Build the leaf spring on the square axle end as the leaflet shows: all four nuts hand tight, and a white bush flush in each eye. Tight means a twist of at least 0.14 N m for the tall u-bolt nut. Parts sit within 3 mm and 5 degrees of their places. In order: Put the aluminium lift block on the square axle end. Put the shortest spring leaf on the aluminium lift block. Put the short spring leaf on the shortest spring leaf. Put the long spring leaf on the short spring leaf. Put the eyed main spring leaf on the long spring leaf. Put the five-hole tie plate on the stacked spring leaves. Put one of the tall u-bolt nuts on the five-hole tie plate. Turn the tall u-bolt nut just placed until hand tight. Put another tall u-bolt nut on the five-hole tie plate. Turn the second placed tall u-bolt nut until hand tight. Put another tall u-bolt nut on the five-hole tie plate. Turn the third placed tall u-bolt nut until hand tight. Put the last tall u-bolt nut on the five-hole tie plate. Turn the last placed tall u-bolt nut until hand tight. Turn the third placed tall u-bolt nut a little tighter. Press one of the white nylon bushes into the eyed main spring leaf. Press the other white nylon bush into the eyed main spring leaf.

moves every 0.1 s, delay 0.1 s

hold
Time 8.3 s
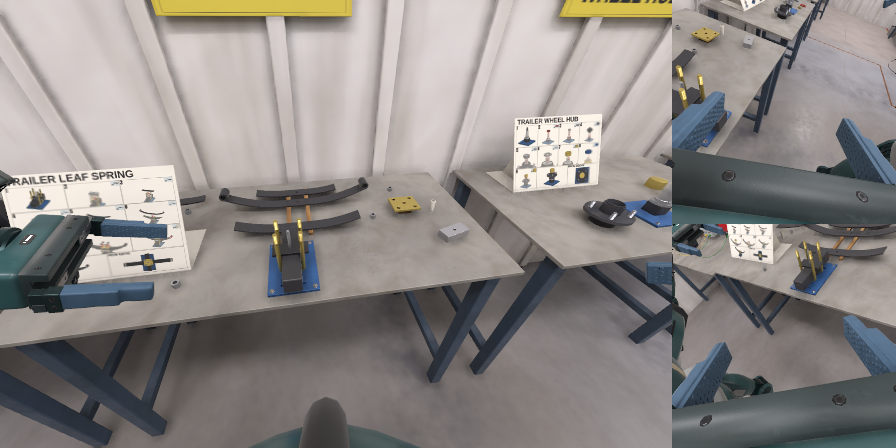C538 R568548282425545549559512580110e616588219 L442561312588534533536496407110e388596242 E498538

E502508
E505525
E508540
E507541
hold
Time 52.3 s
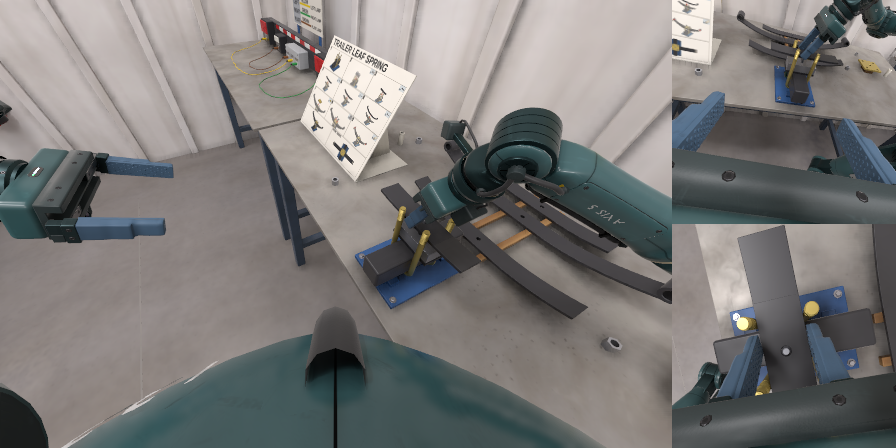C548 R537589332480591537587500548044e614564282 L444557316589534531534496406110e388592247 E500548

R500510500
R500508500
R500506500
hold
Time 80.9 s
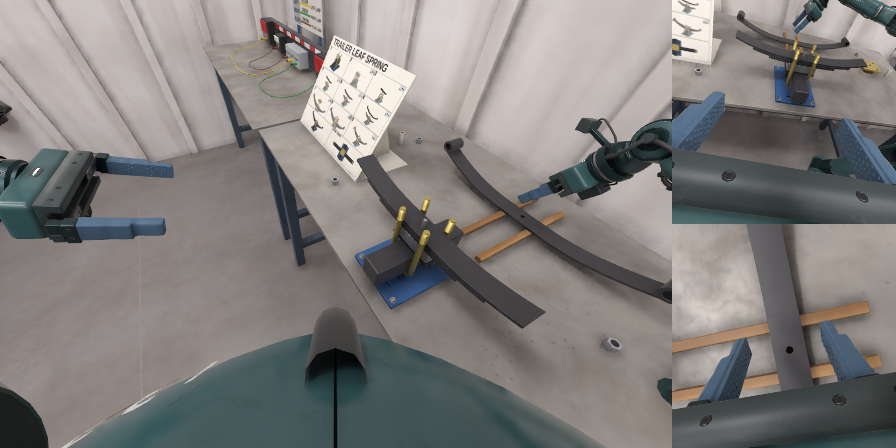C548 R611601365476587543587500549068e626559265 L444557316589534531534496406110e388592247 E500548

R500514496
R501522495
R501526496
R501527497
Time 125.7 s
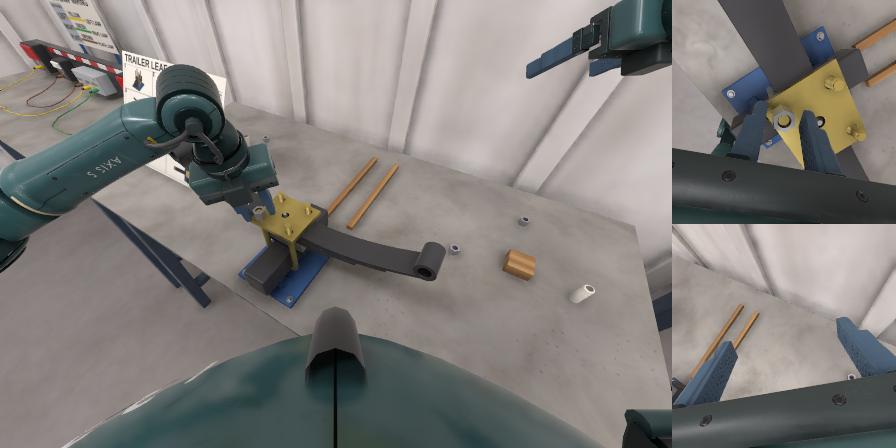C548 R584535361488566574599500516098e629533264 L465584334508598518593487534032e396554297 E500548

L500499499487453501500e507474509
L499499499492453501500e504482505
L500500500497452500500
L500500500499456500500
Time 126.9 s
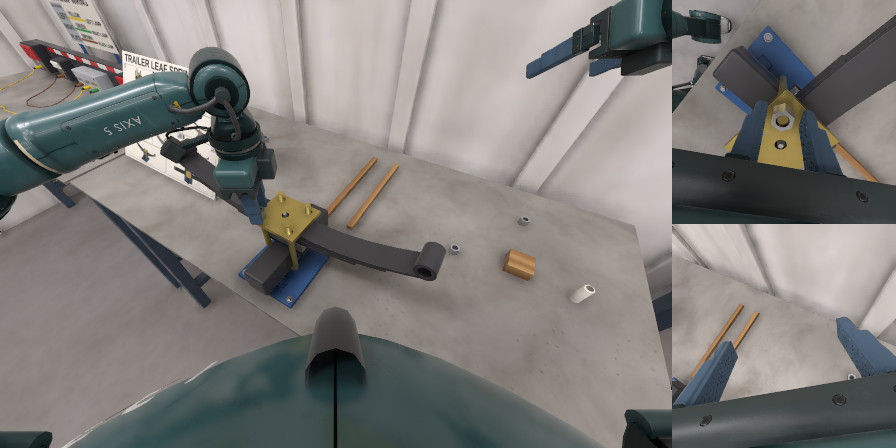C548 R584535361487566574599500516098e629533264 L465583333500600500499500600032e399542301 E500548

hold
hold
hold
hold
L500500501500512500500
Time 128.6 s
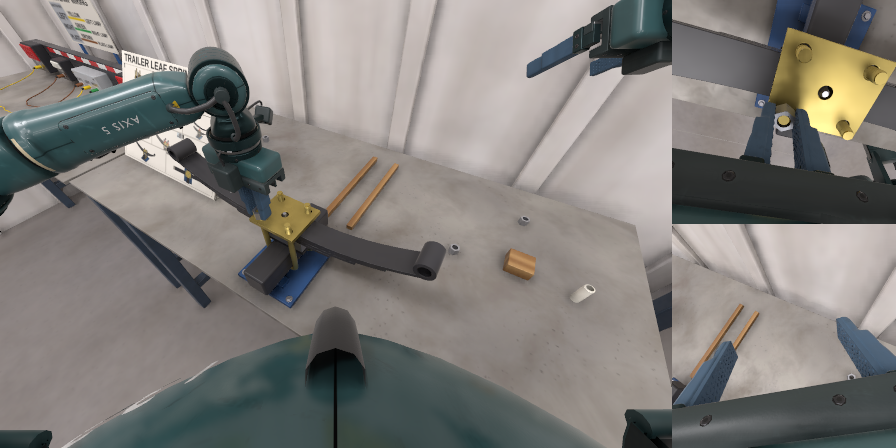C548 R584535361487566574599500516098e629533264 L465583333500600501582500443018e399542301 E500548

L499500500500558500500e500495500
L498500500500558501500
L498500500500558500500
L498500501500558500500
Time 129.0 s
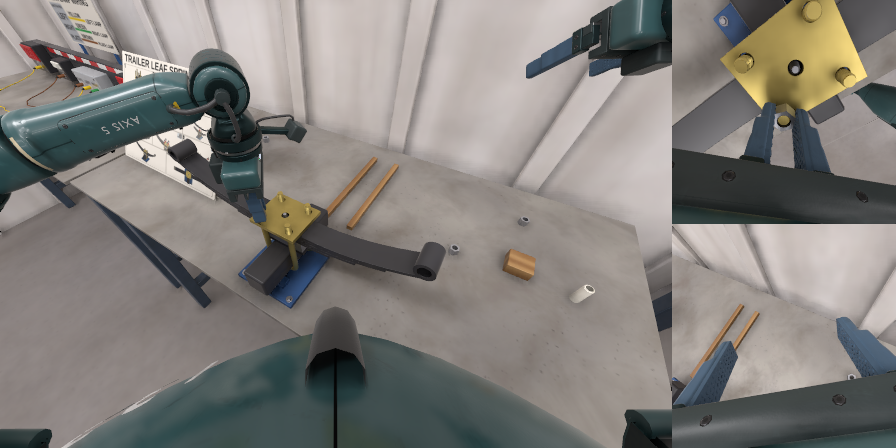C548 R584535361487566574599500516098e629533264 L466584333500600501508501400018e398541301 E500548

L498500501500558501500
L498500501500558501500
L498500501500558500500
L499500501500558500500
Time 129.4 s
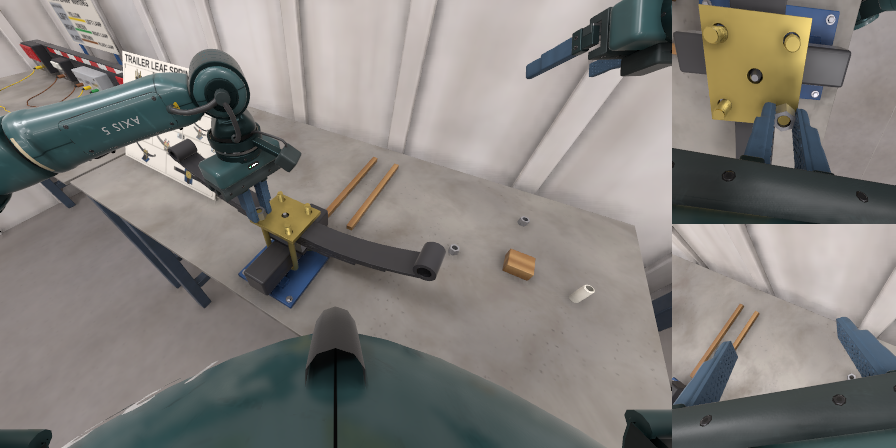C548 R584535361487566574599500516098e629533264 L465584333500600500429500429018e398541301 E500548

L499500501500558501500
L499500501500558500500
L499500502500558500500
L499500502501545500500
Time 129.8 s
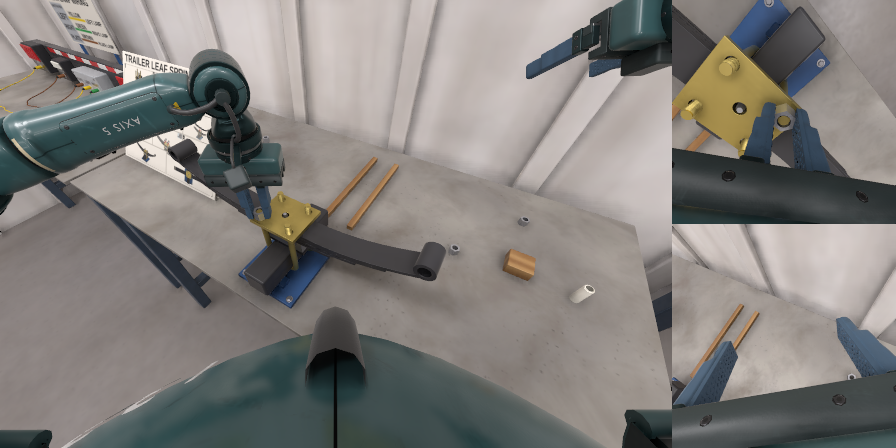C548 R584535361487566574599500516098e629533264 L465584333500600500400500508018e399542301 E500548

L499500502501523500500
L499500501500506500511
hold
L500500501501486500500
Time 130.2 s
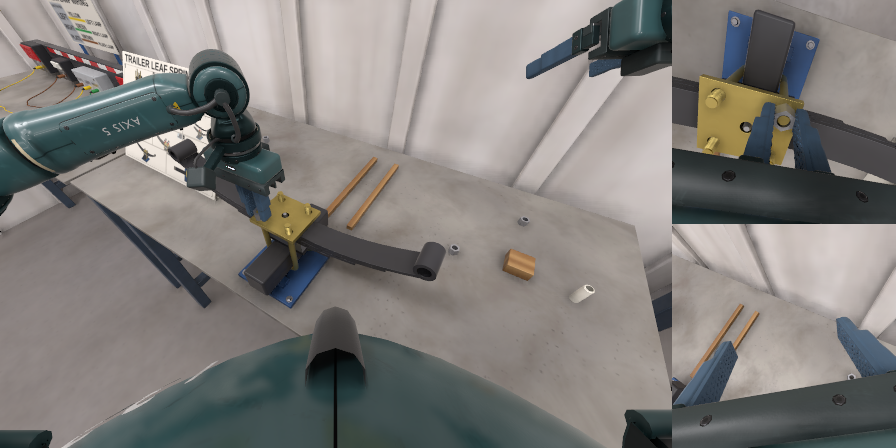C548 R584535361487566574599500516098e629533264 L465584333500600500412500548023e398542301 E500548

L501500500501463500500e500497500
L501500500500447500500
L500500500500443500500
L500500500500441500500
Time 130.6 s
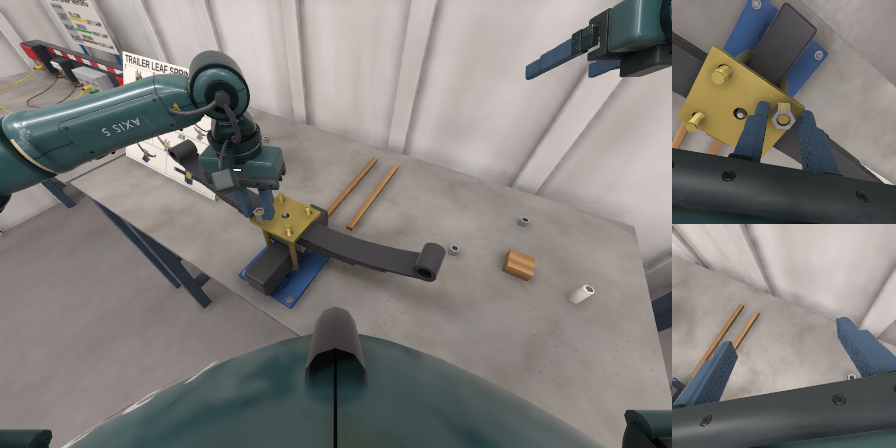C548 R584536361487566574599500516098e629533264 L465584333500600501400500504029e398542301 E500548

L500500500500442500500
L500500500500442500500
L500500500500442500500
L500500500500441500500
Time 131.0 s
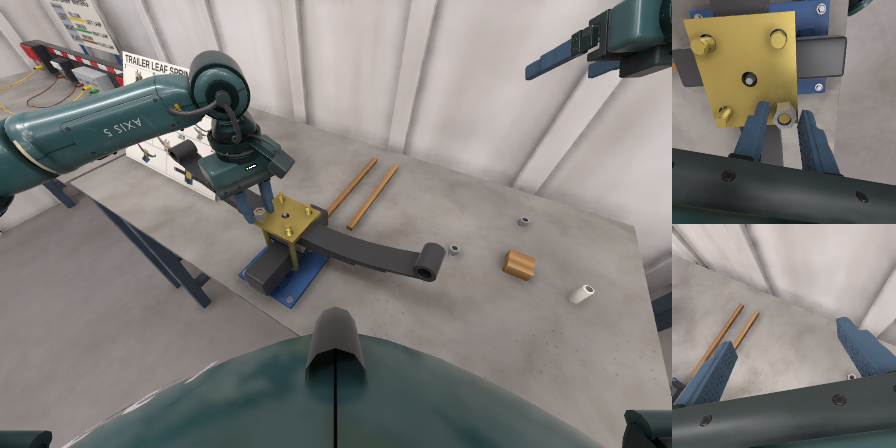C548 R584536361487566574599500516098e629533263 L465584333500600500433500426029e399542301 E500548

L500500500500441500500e498498499
L500500500500442500500
L500500500500442500500
L500500500500441500500
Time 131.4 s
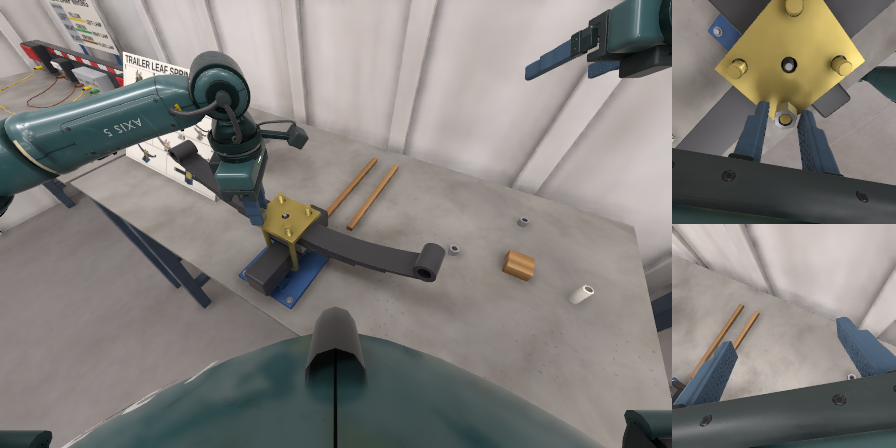C548 R584536361487566574599500516098e629533263 L465584333500600500513500401029e399542301 E500548

L500500500500441500500
L500500500500441500500
L500500500500442500500
L500500500500442500500
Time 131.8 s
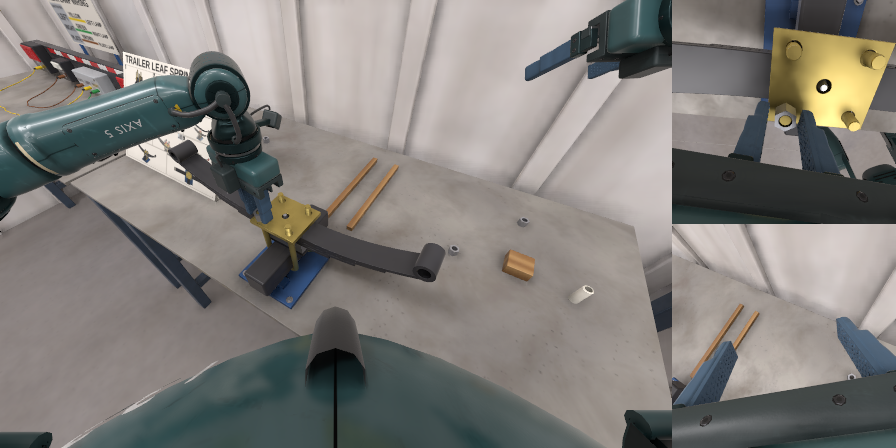C548 R584536361487566574599500516098e629533263 L465584333500600500585500447029e399543301 E500548

L500500500500441501500
L500500500500442501500e499497500
L500500500500442500500
L500499500500442500500
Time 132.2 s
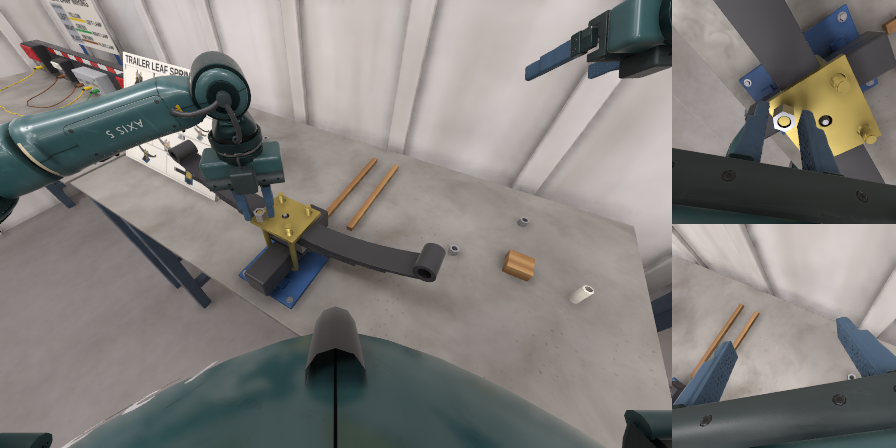C548 R584536361487566574599500516098e629533263 L465584333500600500595500531029e399543301 E500548

L500500500500441500500
L500500500500441500500
L500500500500441500500
L500500500500455500500
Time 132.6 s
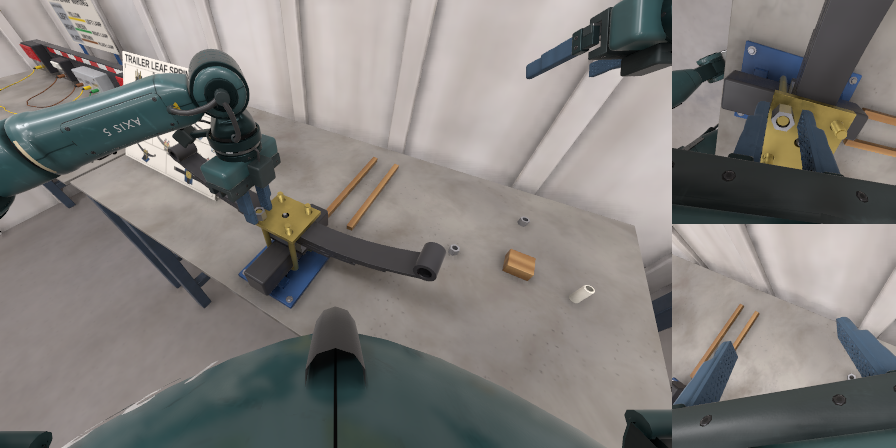C548 R584535361487566574599500516098e629533264 L465584333500600500538500593029e399542301 E500548

L500500500500478500500
L500500500500494501500
hold
L500500500500500500500
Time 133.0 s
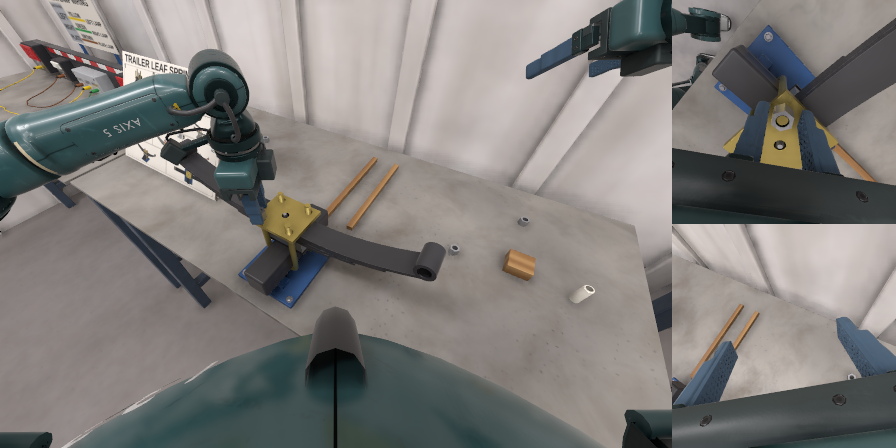C548 R584535361487566574599500516098e629533264 L465584333500600500497500600029e399543301 E500548

hold
L500500499500500500471
hold
L500500500
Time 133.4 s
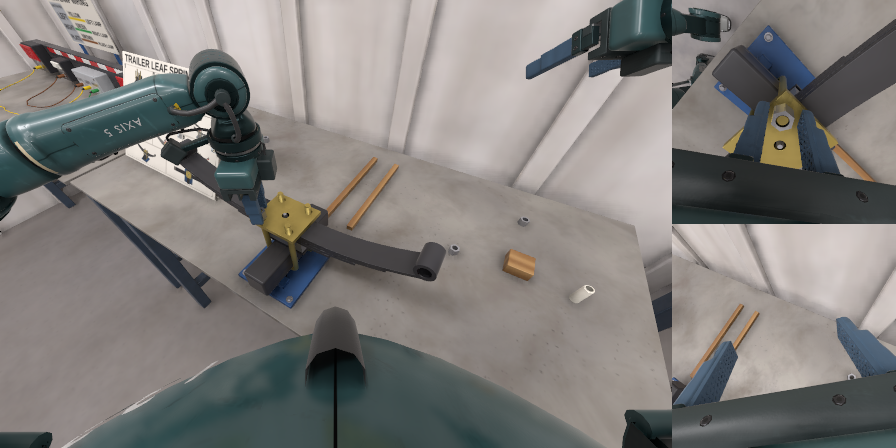C548 R584535361487566574599500516098e629533264 L465584333500600500497500600029e399543301 E500548

hold
hold
hold
hold
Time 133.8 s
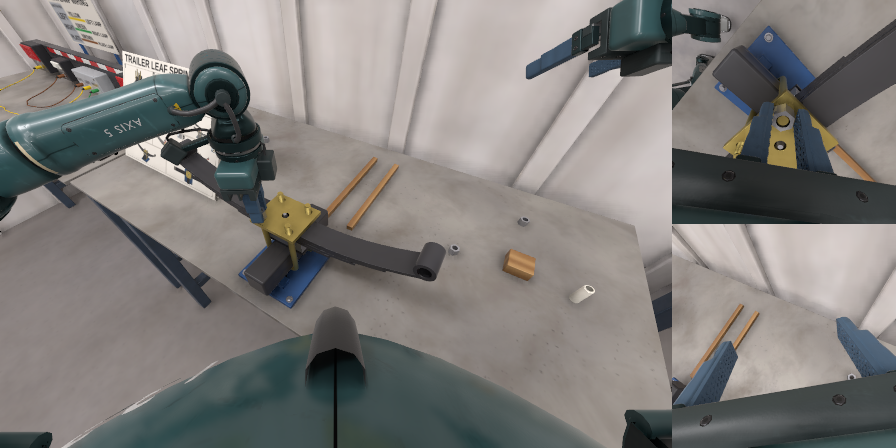C548 R584535361487566574599500516098e629533264 L465584333500600500497500600019e399543301 E500548

hold
L500500501500513500500
L500500501500536500500
L500500501500553500500
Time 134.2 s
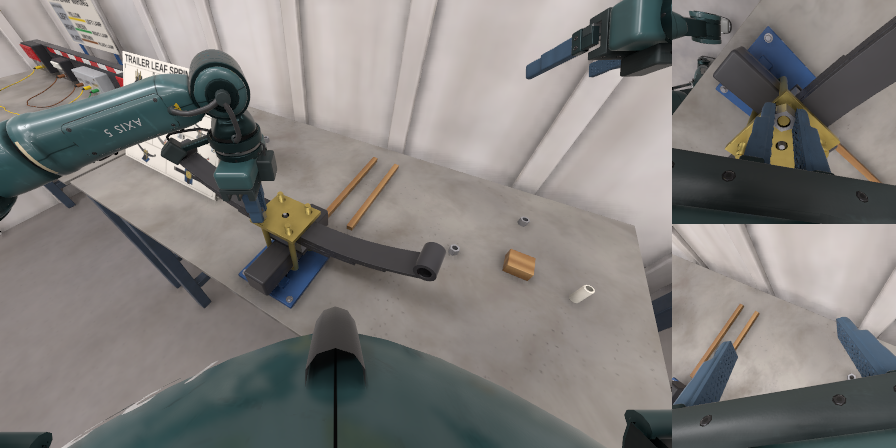C548 R584535361487566574599500516098e629533264 L465584333500600500504500600018e399543301 E500548

L500500500500558500500
L500500500500559500500
L500500500500559500500
L500500500500558500500
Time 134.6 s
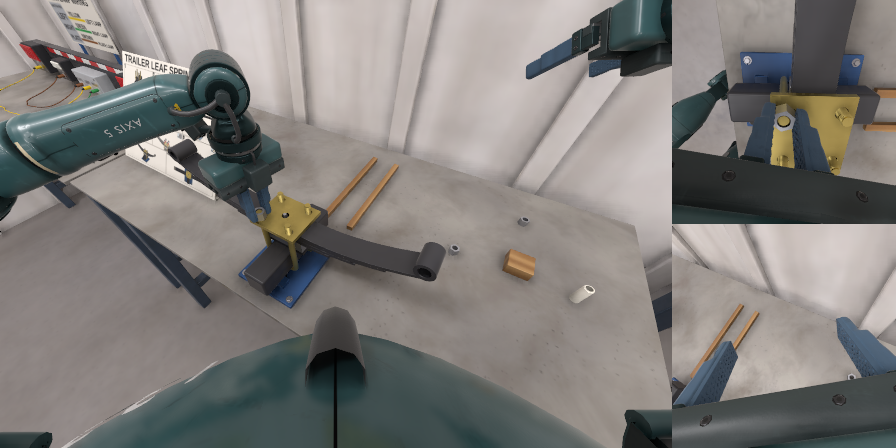C548 R584535361487566574599500516098e629533264 L465584333500600501576500565018e399543301 E500548

L500500500499559500500e499495500
L500500500499559500500
L499500500500559500500
L499500500500559500500
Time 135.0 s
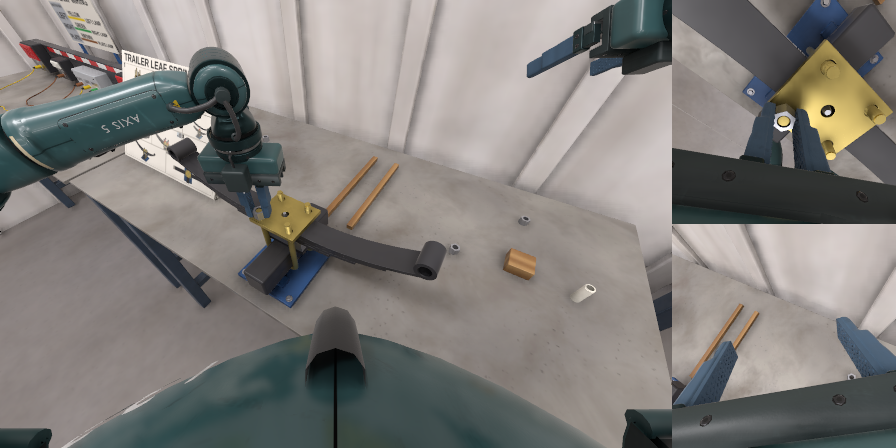C548 R584535361488566574599500516098e629533264 L465583333500600500599500484018e399541301 E500548

L499500500500558500500
L499500500500558500500
L499500500500558500500
L498500500500558500500
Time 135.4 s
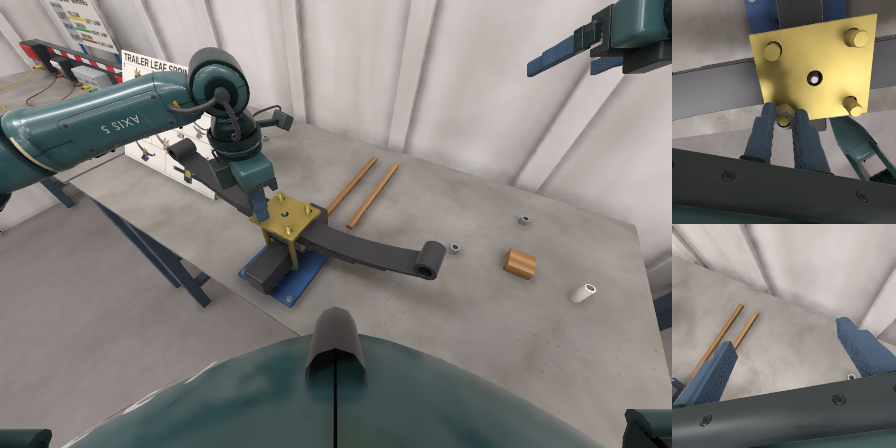C548 R584535361487566574599500516098e629533264 L465583333500600501550500414018e399541301 E500548

L498500500500559500500
L498500501500559501500
L498500501500558501500
L498500501500558500500e500495500
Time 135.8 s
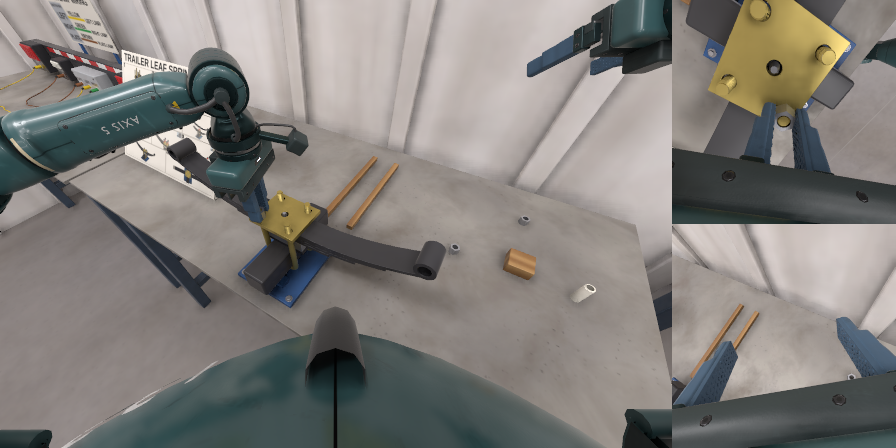C548 R584535361487566574599500516098e629533264 L466583333500600500466500406018e399542301 E500548

L498500501500558500500
L498500501500558500500
L499500502500559500500
L499500502500559500500
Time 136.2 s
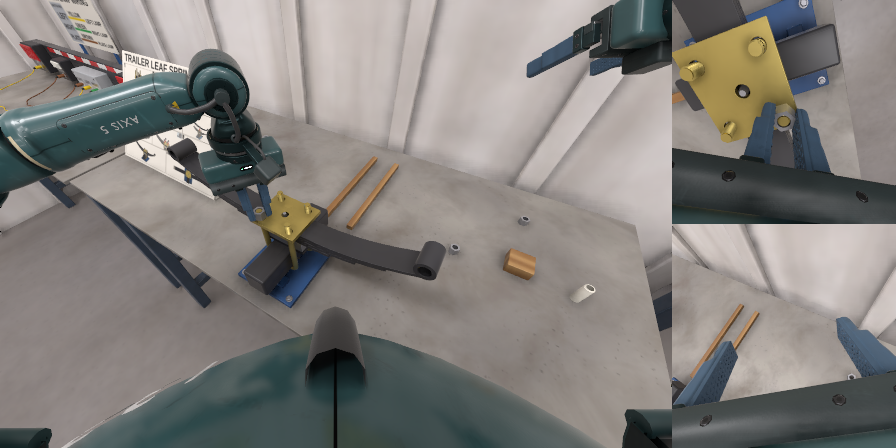C548 R584535361487566574599500516098e629533264 L465584333500600500406500465018e398541301 E500548

L499500502500558500500
L499500502501545500500
L499500502501522500500
L500500502500506500511
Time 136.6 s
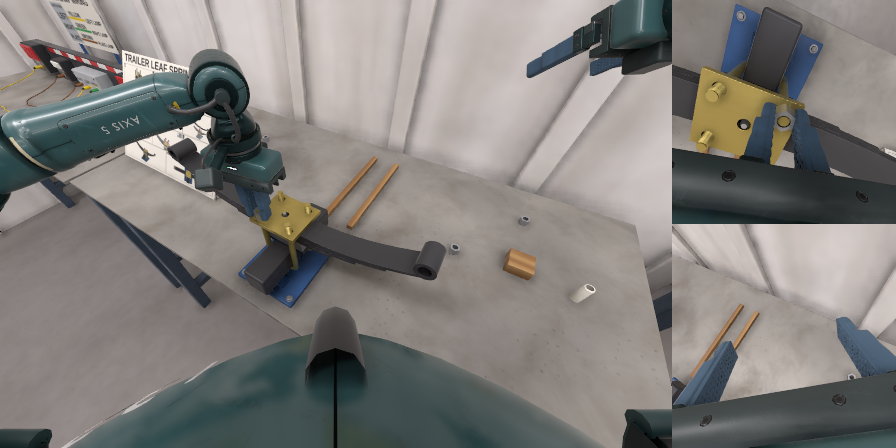C548 R584535361487566574599500516098e629533264 L465584333500600500410500543018e398541301 E500548

hold
L500500501501486500500
L500499500501463500500
L500499499500447500500
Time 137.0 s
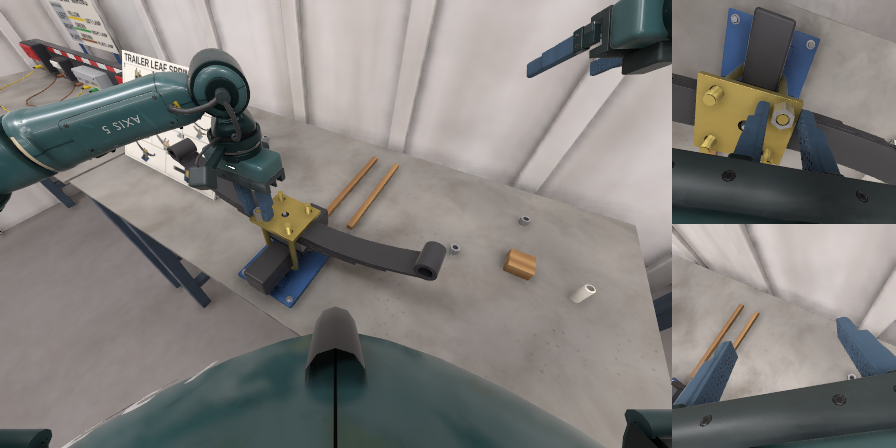C548 R584535361487566574599500516098e629533264 L465584333500600500409500541029e399541301 E500548

L500500500500442500500
L500501500500441500500
L500500500500442500500e500497500
L500500500500442500500
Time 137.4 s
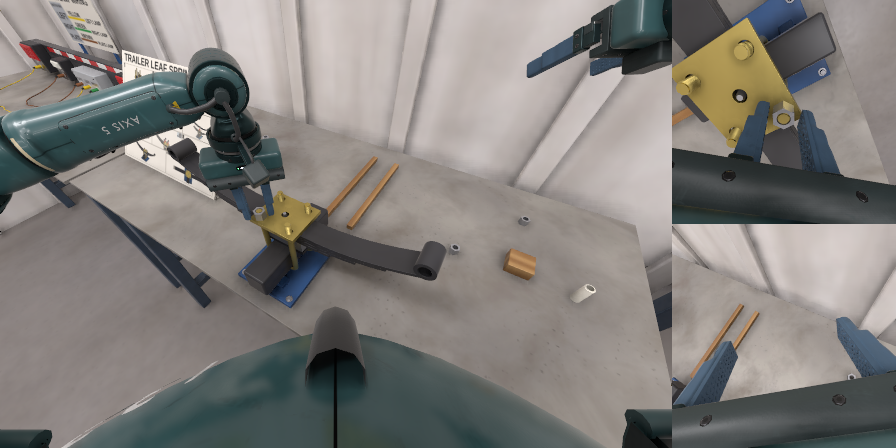C548 R584535361487566574599500516098e629533264 L465584333500600500408500461029e399542301 E500548

L500500500500441500500
L500501500500441500500
L500500500500441500500
L500500500500442500500
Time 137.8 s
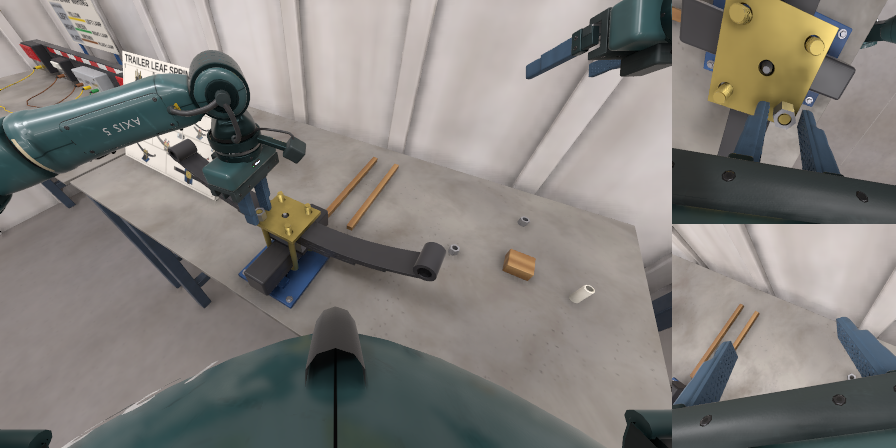C548 R584535361487566574599500516098e629533264 L465584333500600500471500404029e399542301 E500548

L500500500500442500500
L500500500500441500500
L500500500500441500500
L500500500500442500500
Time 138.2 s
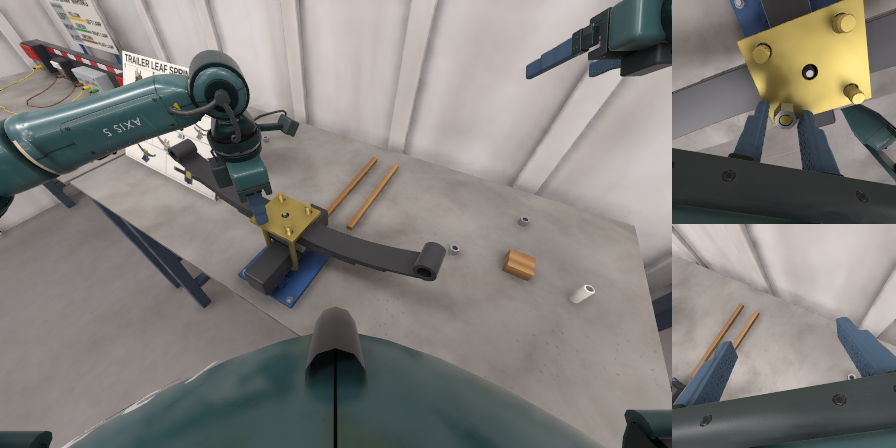C548 R584535361487566574599500516098e629533264 L465584333500600500554500416029e399542301 E500548

L500500500500442501500
L500500500500441501500e499496500
L500500500500441500500
L500500500501442500500
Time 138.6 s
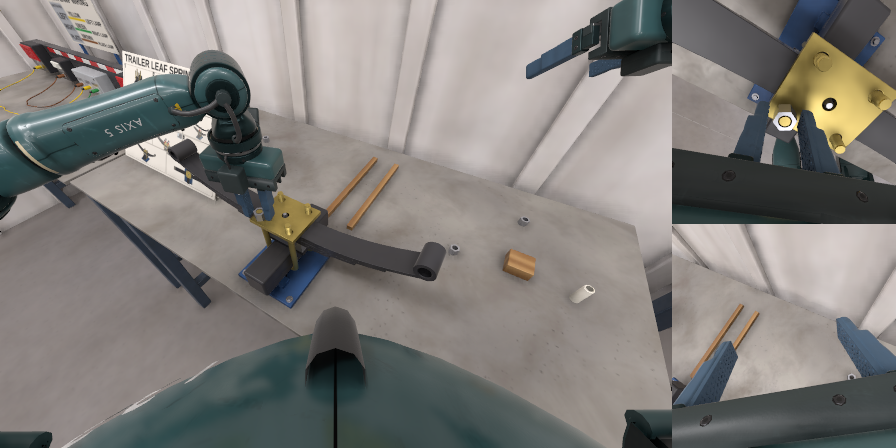C548 R584535361488566574599500516098e629533264 L465584333500600500599500487029e399542301 E500548

L500499500501442500500
L500500500500441500500
L500500500500441500500
L500500500500442500500
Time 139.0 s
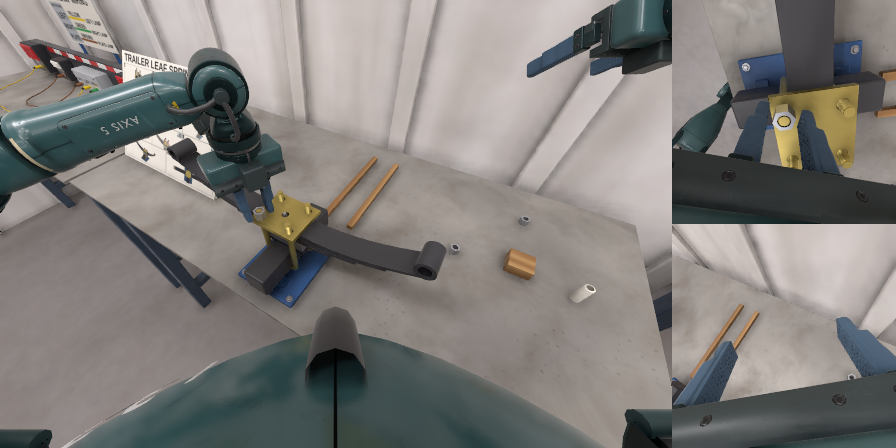C548 R584535361487566574599500516098e629533264 L465584333500600501573499568029e398542301 E500548

L500500500500442500500
L500500500500454500500
L500500500500478500500
hold
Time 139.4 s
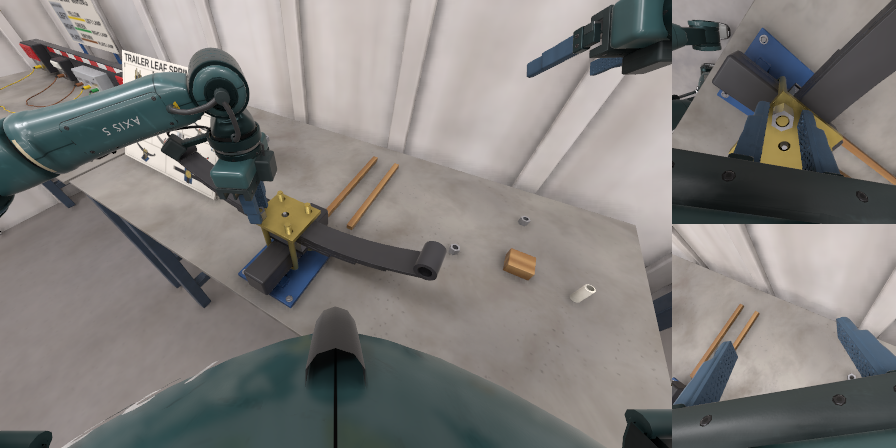C548 R584535361487566574599500516098e629533264 L465583333500600501502499600029e399542301 E500548

hold
L500500500500500500471
hold
hold
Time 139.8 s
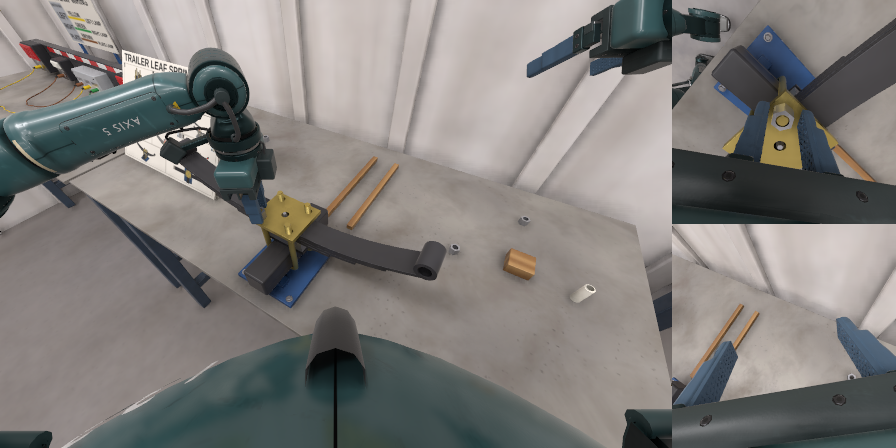C548 R584535361487566574599500516098e629533264 L465583333500600501497499600025e399542301 E500548

hold
L500500501
hold
L500500501500504500500
L500500501500524500500
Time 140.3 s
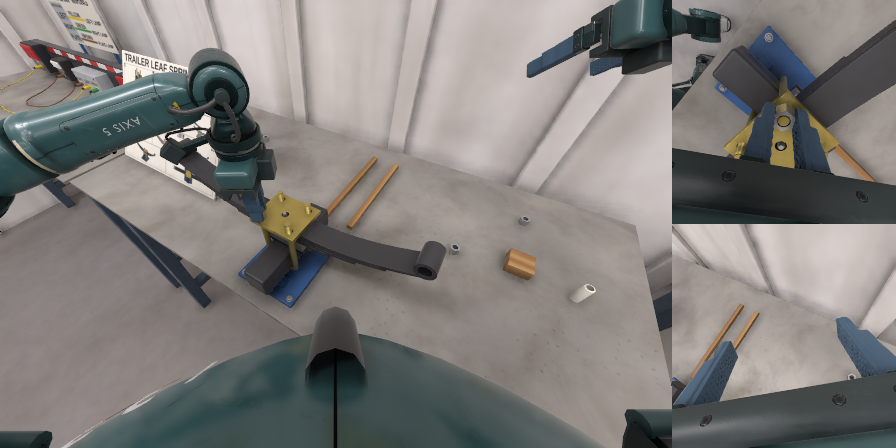C548 R584535361487566574599500516098e629533264 L465583333500600501497499600018e399542301 E500548

L500500501500546500500
L500500501500556500500
L500500500500558500500
L500500500500559500500
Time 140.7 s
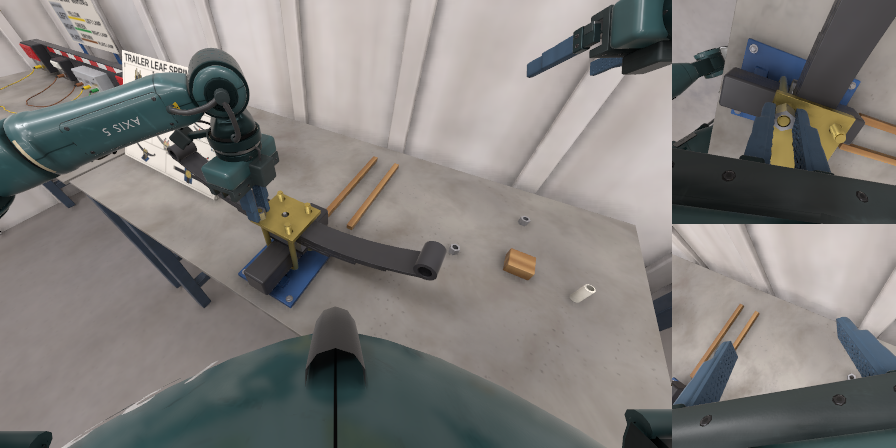C548 R584535361487566574599500516098e629533264 L465584333500600501551499586018e399542301 E500548

L500500500499559500500
L500500500499559500500e500497500
L500500500500559500500
L499500500500559500500
